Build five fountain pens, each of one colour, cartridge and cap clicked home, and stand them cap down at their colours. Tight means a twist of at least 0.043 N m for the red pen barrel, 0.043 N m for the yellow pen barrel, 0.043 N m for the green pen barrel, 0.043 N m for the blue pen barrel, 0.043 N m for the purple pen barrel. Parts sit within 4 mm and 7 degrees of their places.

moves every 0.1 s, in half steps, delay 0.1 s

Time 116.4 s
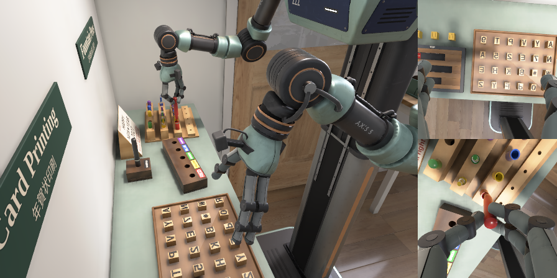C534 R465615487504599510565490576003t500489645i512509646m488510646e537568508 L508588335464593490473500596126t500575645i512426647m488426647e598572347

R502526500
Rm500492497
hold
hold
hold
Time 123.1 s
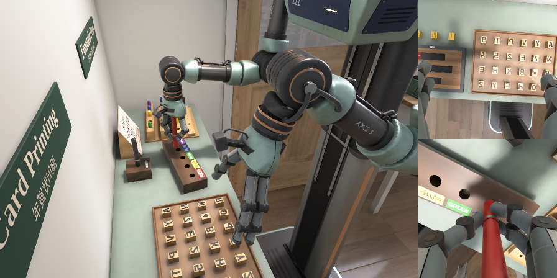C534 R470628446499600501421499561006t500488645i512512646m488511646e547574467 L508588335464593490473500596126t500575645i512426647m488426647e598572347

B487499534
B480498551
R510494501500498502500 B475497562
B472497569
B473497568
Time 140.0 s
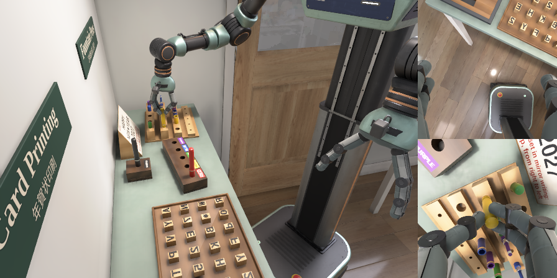C534 R454625486492600502404492526002t500490644i512510645m488510646e524559530 L568588345470593478439500580126t500575645i512426647m488426647e648572390

R498506498500626500500
R498506498500628498500
R498506498500628498500
R498506502500626500500
R497506504500626500500
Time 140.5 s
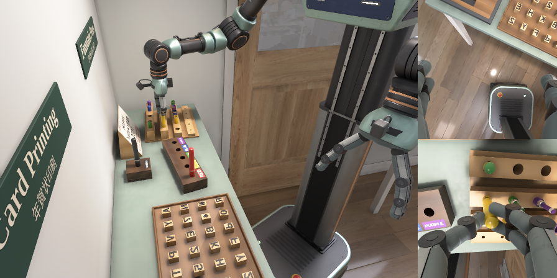C534 R453625485498600508481492598002t500490644i512510645m488510646e521561523 L568588345470593478439500580126t500575645i512426647m488426647e648572390

R497506504500628500500
R499506504500628498500
R499500504500596500500
R502490502500548500500
R504488501500482500500
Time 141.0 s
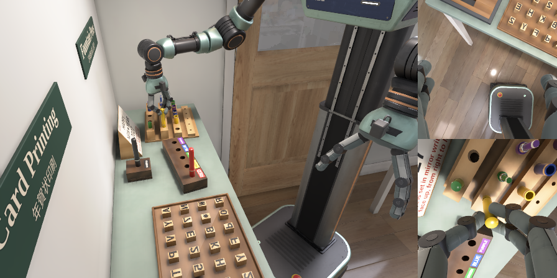C534 R452625485505600506570492571003t500490644i512510646m488510646e518560520 L568588345471593478439500580126t500575645i512426647m488426647e648572390

R504490499500424500500
R509494497500388500500
R510496498500376500500
R508496499500372502500t500516492m500485493
R508498503500376502500
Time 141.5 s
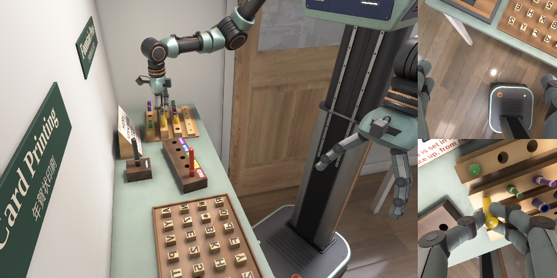C534 R453623485500600508499492600003t500490644i512510646m488510646e520561522 L568588346471593478439500580126t500575645i512426647m488426647e648572390

R505498505500376500500
R505500505500374500500
R506498503500374500500
R505498505500376500500
R503498507500378500500
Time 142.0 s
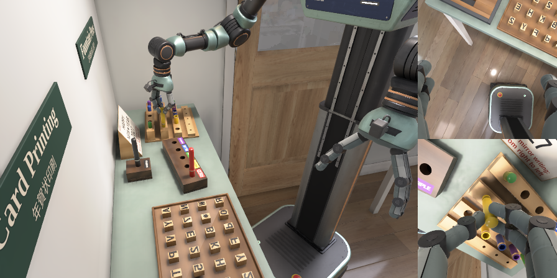C534 R454623485492600503410492544003t500490644i512510646m488510646e523560528 L568588346471593478439500580126t500575645i512426647m488426647e648572390

R503498507500380500500
R501498506500380500500
R499498504500382500500
R499498504500386500500
R499498504500386500500
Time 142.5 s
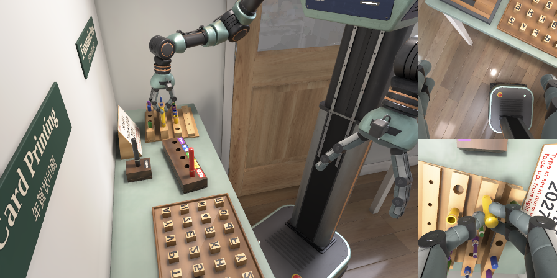C534 R453623486494600495418492444003t500490644i512510646m488510646e523556534 L568588346471593478439500580126t500575645i512426647m488426647e648572390

R497496504500384500500
R497496504500384500500
R496498501500384500500
R498498500500386500500
R498498498500386500500
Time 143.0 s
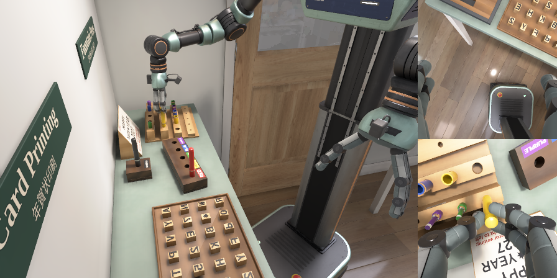C534 R452623487501600492506492401003t500490644i512510646m488510646e520555533 L568588346471593478439500580126t500575645i512426647m488426647e648572390

R498498498500386500500
R498498498500388500500
R499498496500386500500
R501498496500384500500
R501498494500380502500
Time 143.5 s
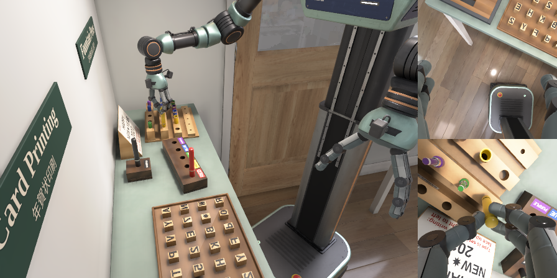C534 R451623486508600497587491452003t500490644i512510646m488510646e517557527 L568588346471593478439500580126t500575645i512426647m488426647e648572390

R503500494500380502500
R503502496500396500500
R502508498500436500500
R502512500
hold
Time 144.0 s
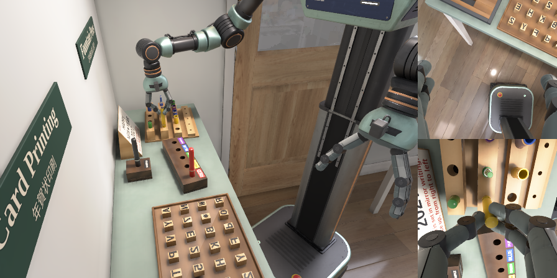C534 R451625486508600503595491531002t500490644i512510646m488510646e517559521 L568588346471593478439500580126t500575645i512426647m488426647e648572390

hold
R502506502
hold
R502506502500516500500
R503506505500558500500
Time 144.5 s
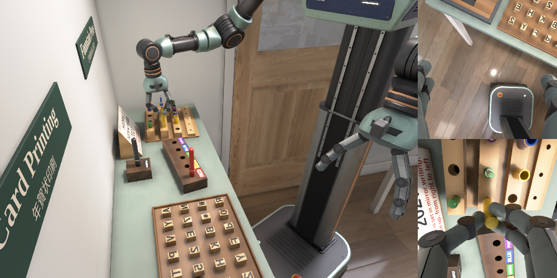C534 R451625486508600503595492531002t500490644i512510645m488510646e517559521 L568588345471593478439500580126t500575645i512426647m488426647e648572390

R503508507500598500500
R503508507500616500500
R505508509500620498500
R507508507500620498500
R507506507500620500500
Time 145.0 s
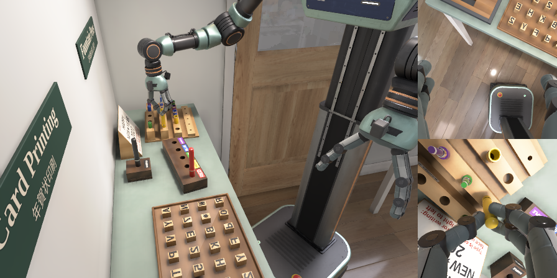C534 R452625486508600496584492446002t500490644i512510645m488510646e517557525 L568588345470593478439500580126t500575645i512426647m488426647e648572390

R507508505500616500500
R507508505500618500500
R510506503500618500500
R510508503500616500500
R508508501500618500500
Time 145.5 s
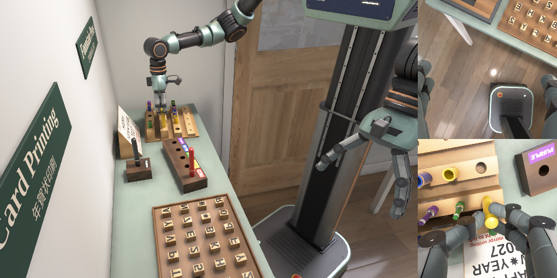C534 R453625487500600492498492400002t500490644i512510645m488510646e520556531 L568588345470593478439500580126t500575645i512426647m488426647e648572390

R508508501500616500500
R508508499500616500500
R508508499500618500500
R506508499500618500500
R505508497500620498500
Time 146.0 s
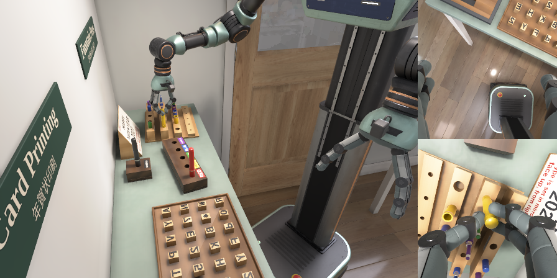C534 R454625486493600496414492449002t500490644i512510645m488510646e523557533 L568588345470593478439500580126t500575645i512426647m488426647e648572390

R503508496500622500500
R503508496500620500500
R503508496500624500500
R500508498500626500500
R498508498500626500500
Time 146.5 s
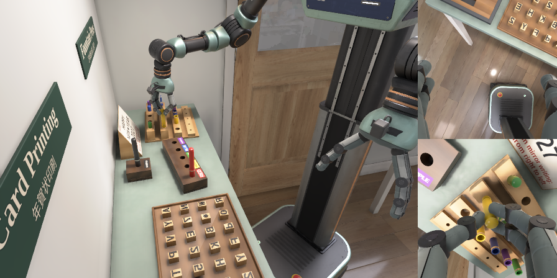C534 R453625485493600504414491550002t500490644i512510645m488510646e524560528 L568588345470593478439500580126t500575645i512426647m488426647e648572390

R498508500500628500500
R498508500500630500500
R498508502500630500500
R498508502500628500500
R497508504500628500500
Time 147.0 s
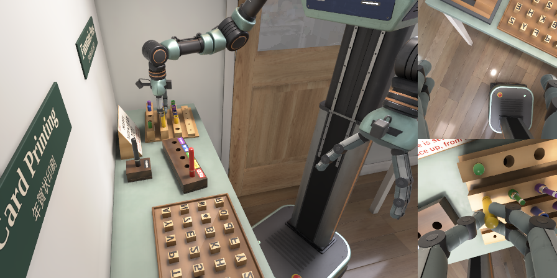C534 R452625485500600509508491599002t500490644i512510645m488510646e520561521 L568588345470593478439500580126t500575645i512426647m488426647e648572390

R497508504500624500500
R499500504500588500500
R502490502500536500500
R504490501500470500500
R506492499500414500500
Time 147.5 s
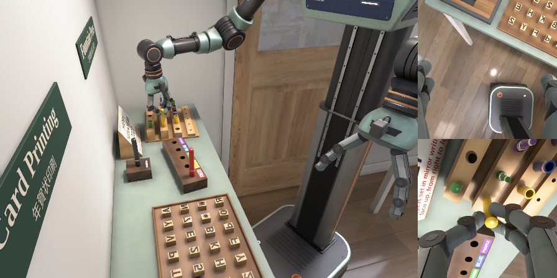C534 R452625485506600507569491572002t500490644i512510645m488510646e518560520 L568588345471593478439500580126t500575645i512426647m488426647e648572390

R510496498500384500500
R510496499500376500500
R508498499500372500500
R506498503500374500500
R506498503498376500500
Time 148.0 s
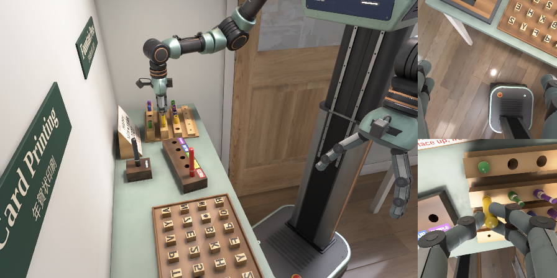C534 R453624485497600509473491596002t500490644i512510646m488510646e521561522 L568588346471593478439500580126t500575645i512426647m488426647e648572390

R507498505498376500500
R505498505500376500500
R505498507500378500500
R503498505500378500500
R501498506500380500500
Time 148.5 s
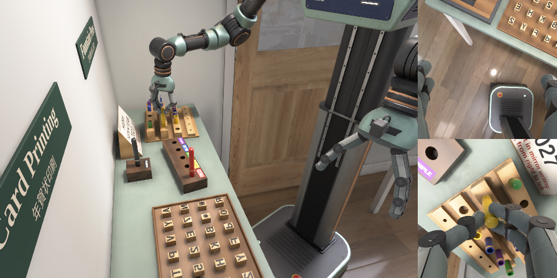C534 R454624486492600501402492520002t500490644i512510646m488510646e524559529 L568588346471593478439500580126t500575645i512426647m488426647e648572390

R501498506500382500500
R499498506500384500500
R499498504500386500500
R499498504500386500500
R497498504500386500500
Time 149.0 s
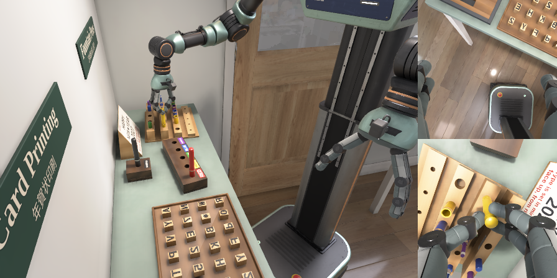C534 R453624487495600493433492426002t500490644i512510646m488510646e522556534 L568588346471593478439500580126t500575645i512426647m488426647e648572390

R496498501500384500500
R496498499500386500500
R498498500500386500500
R498496500500386500500
R498496498500386500500
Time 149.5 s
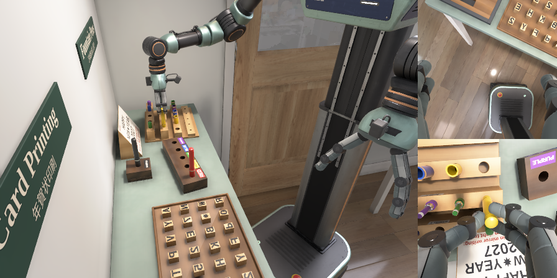C534 R452624487503600492528491404002t500490644i512510646m488510646e519556531 L568588346471593478439500580126t500575645i512426647m488426647e648572390

R499498496500384500500
R501500496500388500500
R501500496500386502500
R501504496500406502500
R502510500500448500500
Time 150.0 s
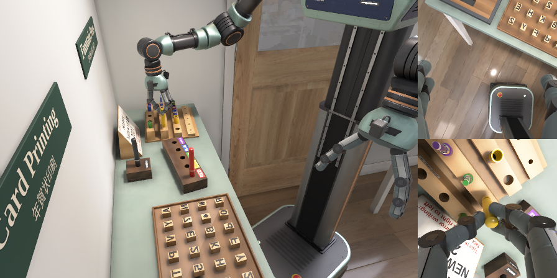C534 R451625486508600498596492472002t500490644i512510646m488510646e517557525 L568588346471593478439500580126t500575645i512426647m488426647e648572390

R504512503500504500500
R503508505500564500500
R505508507500602500500
R505508507500616498500
R507508507500618498500
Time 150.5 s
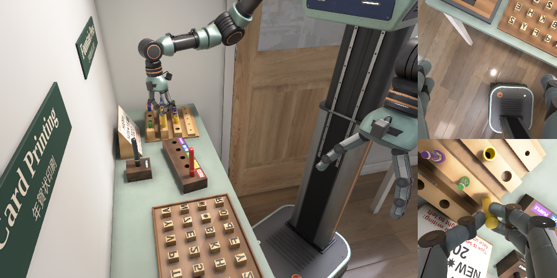C534 R452625486507600496581492441002t500490644i512510645m488510646e517557525 L568588345470593478439500580126t500575645i512426647m488426647e648572390

R507508505500620500500
R509508505502618500500
R510508503500616500500
R510508503500618500500
R508508503500618498500
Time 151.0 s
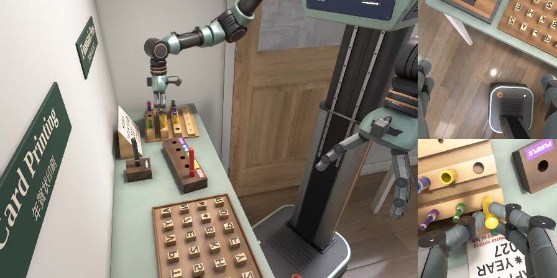C534 R453626487500600492492492401002t500490644i512510645m488510646e520556531 L568588345470593478439500580126t500575645i512426647m488426647e648572390

R508508501500618498500
R508508499500616500500
R508508499500616500500
R506508499500620500500
R504508499500622500500
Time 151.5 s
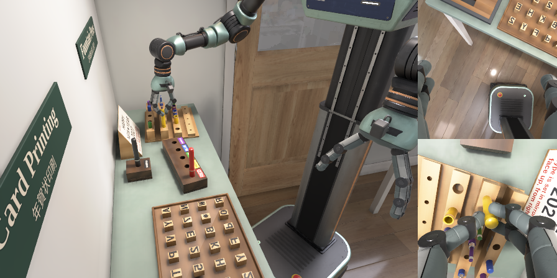C534 R454626486493600496411492455002t500490644i512510645m488510646e523557533 L568588345470593478439500580126t500575645i512426647m488426647e648572390

R503508496500622500500
R503508496500624498500
R502508498500626498500
R500508498500628500500
R498510498502628500500
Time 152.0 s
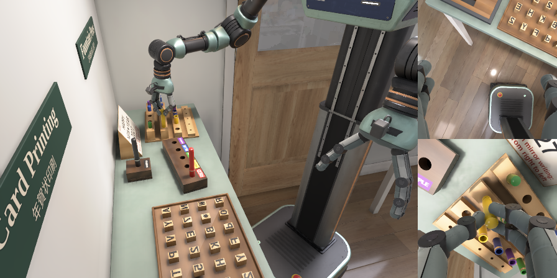C534 R453626485493600504418492556002t500490644i512510645m488510646e523560527 L568588345470593478439500580126t500575645i512426647m488426647e648572390

R498510500500626500500
R498508502500626500500
R498508502500630500500
R497510504500628500500
R497510506500630500500
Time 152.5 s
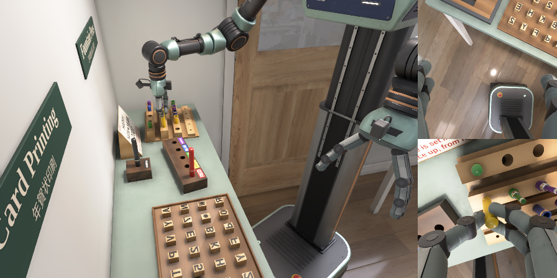C534 R452626485500600508513492599002t500490644i512510645m488510646e520561521 L568588345470593478439500580126t500575645i512426647m488426647e648572390

R499508506500620500500
R501508504500576498500
hold
R504508503500508500500
hold
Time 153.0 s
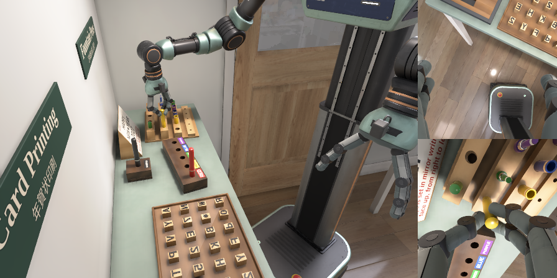C534 R452626485506600507571491570002t500490644i512510645m488510646e517560519 L568588345471593478439500580126t500575645i512426647m488426647e648572390

hold
R504498503
R502488500500492500500
R504488499500452500500
R506490499500406500500
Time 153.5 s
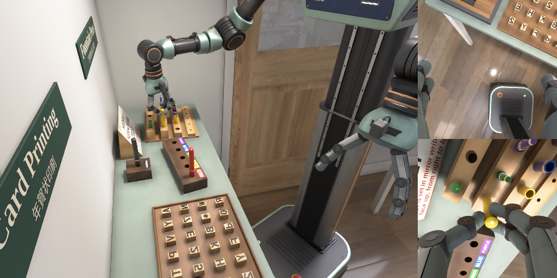C534 R452625485505600507568491573002t500490644i512510645m488510646e518560520 L568588345471593478439500580126t500575645i512426647m488426647e648572390

R510494499500384500500
R510496499500376500500
R508498499500374500500
R506500503500376500500
R505498505500376500500
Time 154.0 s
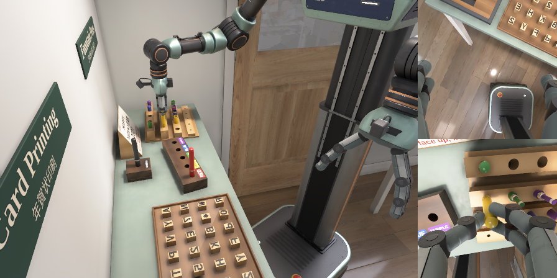C534 R453624485497600508471491595002t500490644i512510646m488510646e521561522 L568588346471593478439500580126t500575645i512426647m488426647e648572390

R505498505498376500500
R505498505498376500500
R505498505500376500500
R503498507500378500500
R501498506500380500500
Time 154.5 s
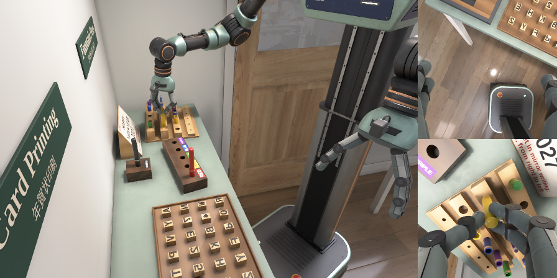C534 R454624485491600501402491518002t500490644i512510646m488510646e524559530 L568588346471593478439500580126t500575645i512426647m488426647e648572390

R501500506500384500500
R501502504500386500500
R501506504500420500500
R501512504
R504512501500524498500
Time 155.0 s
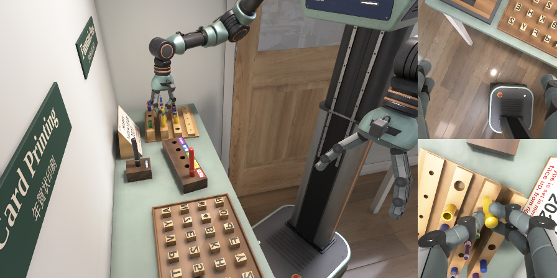C534 R453625487494600494424492436002t500490644i512510646m488510646e523556534 L568588346471593478439500580126t500575645i512426647m488426647e648572390

R504510499502576498500
R504510499502606498500
R504510499502620500500
R503510496500622500500
R503510496500624500500
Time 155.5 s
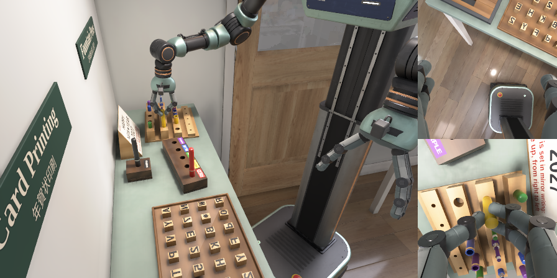C534 R454626486492600500400492504002t500490644i512510645m488510646e524559530 L568588345470593478439500580126t500575645i512426647m488426647e648572390

R500512498500622498500
R500514500502610498500
R500516500502606498500
R500516502500600498500
R500516502500602498500
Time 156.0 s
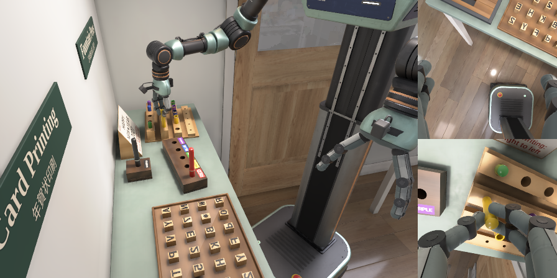C534 R453626485496600507448492585002t500490644i512509645m488510645e523561524 L568588345470593478439500580126t500575645i512426647m488426647e648572390

R497516504500602498500
R499516504502602498500
R499516504502600498500
R499516504500602500500
R499516506500600500500
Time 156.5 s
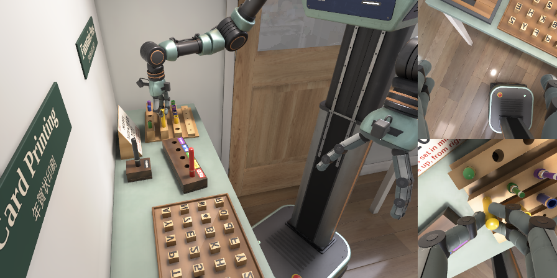C534 R452626485503600508532492595002t500491644i512509645m488510645e519561519 L568588345470593478439500580126t500575645i512426647m488426647e648572390

R501516508500588498500
R503516507500552498500
hold
hold
R506486503500500498500
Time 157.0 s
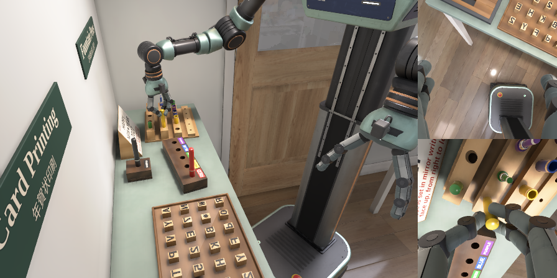C534 R451626485506600506571492570002t500491644i512509645m488510645e517560519 L568588345470593478439500580126t500575645i512426647m488426647e648572390

R506456503500496498500
R500438500500494500500
R504434501500494502500
R509438505500494502500
R516442515500494500500
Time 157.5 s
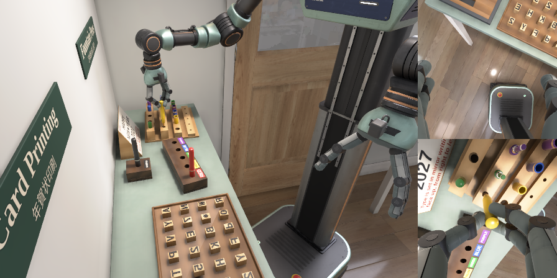C534 R452615485505600506568492573002t500491644i512510646m488510646e516558524 L568588346471593478439500580126t500575645i512426647m488426647e648572390

R531464539500490500500
R544484559500486500500
R549496564500484500500
R543498553500484498500
R528498532
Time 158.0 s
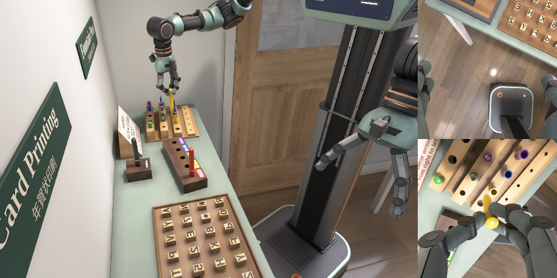C534 R461609497504600507560492580002t500491644i512510646m488510646e518546543 L568588346471593478439500580126t500575645i512426647m488426647e648572390

hold
R502498498500500500500t500516491m500486494
hold
hold
hold
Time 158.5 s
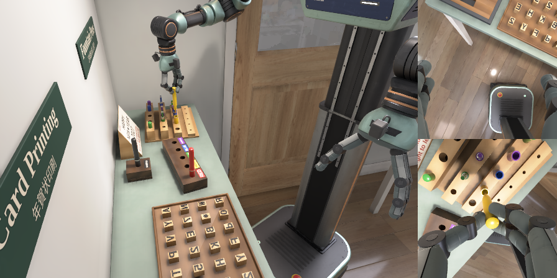C534 R463609499505600507557491581002t500491644i512510646m488511646e518541549 L568588345471593478439500580126t500575645i512426647m488426647e648572390

hold
hold
R502498500
hold
R502500500
R502508500
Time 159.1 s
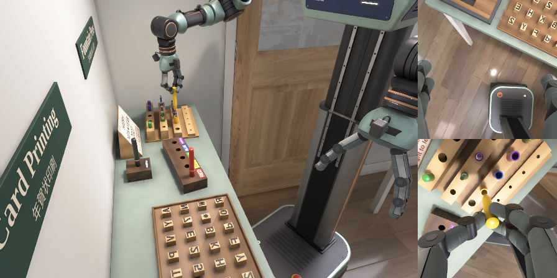C534 R463609499505600507557491581002t500491644i512510646m488511646e518541549 L568588346471593478439500580126t500575645i512426647m488426647e648572390

R502520498500504500500
R502530498502506500500
R502538498502508500500
R502540498500506502500
R504538501
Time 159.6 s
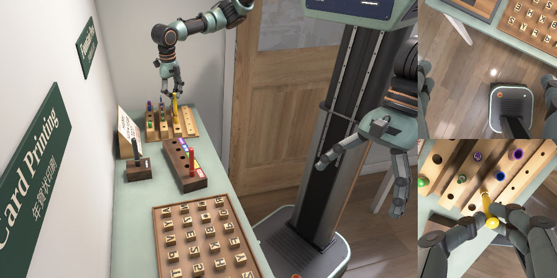C534 R463616499505600508561491579002t500491644i512510646m488511646e521547545 L568588346471593478439500580126t500575645i512426647m488426647e648572390

R504524501
hold
R502498500500500500500
hold
R502498500
Rt500512495i500489496m500489496
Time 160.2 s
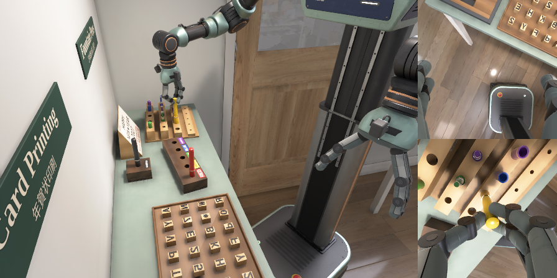C534 R463621499505600507562491578002t500491644i512510646m488511646e523550542 L568588346471593478439500580126t500575645i512426647m488426647e648572390

Rt500504499i500496499m500496499
Rt500499500i500501500m500501500
Rt500498500i500502500m500502500
R502500500t500498499i500503499m500503499
R504516503495500503500t500497499i500504499m500504499
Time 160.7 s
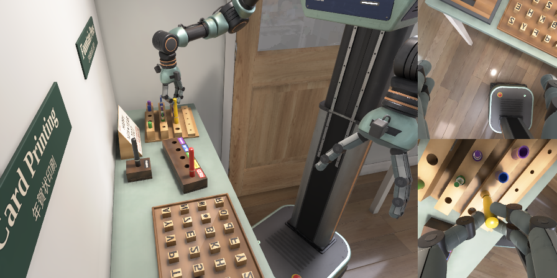C534 R463621499505600507562491578006t500488645i512512646m488512646e523550542 L568588346471593478439500580126t500575645i512426647m488426647e648572390

R506536503491500505500t500494500i500506500m500506500
R507548505491500507500t500494501i500507501m500506501
R506548503493500505500i500504501m500503501
R504548503t500497501
R502548500
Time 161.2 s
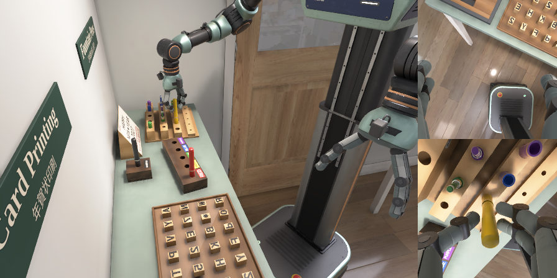C534 R463630500502600502562498579020t500482645i512519646m488519646e526552542 L568588346471593478439500580126t500575645i512426647m488426647e648572390

R502542498500500502500
R500532498
R500516500
hold
hold
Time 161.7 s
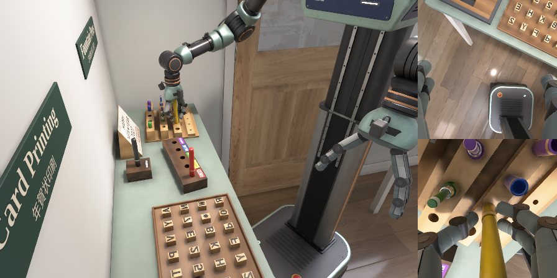C534 R463640500501600501562498579021t500480645i512519646m488519647e528557537 L568588345471593478439500580126t500575645i512426647m488426647e648572390

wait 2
Rt500503500i500496500m500496500
R502498500500502500500t500504500m500495500
Rt500504500i500495500m500495500
R502498500500500500500t500504500i500495500m500495500
Rt500502500i500499500m500499500
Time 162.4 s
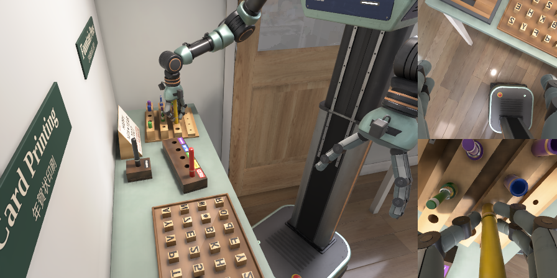C534 R463640500501600501562498578013t500484645i512515646m488514647e528557537 L568588346471593478439500580126t500575645i512426647m488426647e648572390

R502500500t500504499i500497499m500497499
R502502500t500509496i500493497m500493497
R502502500t500514494i500489496m500489496
R502502500i500490496m500490496
R502504500i500489496m500490496
